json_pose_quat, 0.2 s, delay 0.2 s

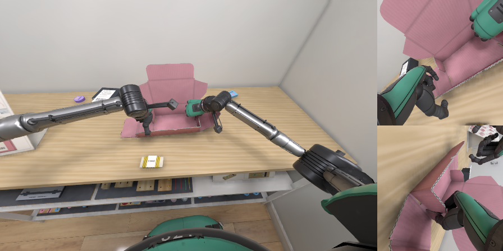R 590 -118 45, 66 -20 -72, 11 98 -16, 0, tips 14 39 124, 17 50 124, 7 45 63, -10 43 56, -22 42 51. L 483 96 92, -5 10 -99, -100 -5 5, 37, tips 15 -11 113, 15 -83 114, 6 -44 74, -10 -40 66, -21 -39 60. Base. Head -8 43. Camera 114 -11 487, 66 -11 -74, -14 -99 1
{"right": {"position": [0.590, -0.118, 0.045], "rotation": [0.359, 0.024, 0.928, -0.096], "gripper": 0.000, "thumb": [0.014, 0.039, 0.124], "index": [0.017, 0.050, 0.124], "middle": [0.007, 0.045, 0.063], "ring": [-0.010, 0.043, 0.056], "little": [-0.022, 0.042, 0.051]}, "left": {"position": [0.483, 0.096, 0.092], "rotation": [0.018, -0.722, 0.690, 0.055], "gripper": 0.037, "thumb": [0.015, -0.011, 0.113], "index": [0.015, -0.083, 0.114], "middle": [0.006, -0.044, 0.074], "ring": [-0.010, -0.040, 0.066], "little": [-0.021, -0.039, 0.060]}, "base": [0.000, 0.000, 0.000], "head": [-0.145, 0.754]}

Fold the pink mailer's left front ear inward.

{"right": {"position": [0.593, -0.121, 0.030], "rotation": [0.350, 0.022, 0.931, -0.100], "thumb": [0.019, 0.069, 0.109], "index": [0.023, 0.024, 0.110], "middle": [0.007, 0.044, 0.063], "little": [-0.021, 0.041, 0.051]}, "left": {"position": [0.435, 0.136, 0.068], "rotation": [0.011, -0.752, 0.656, 0.055], "ring": [-0.010, -0.040, 0.067], "little": [-0.020, -0.039, 0.060]}, "head": [-0.144, 0.753]}
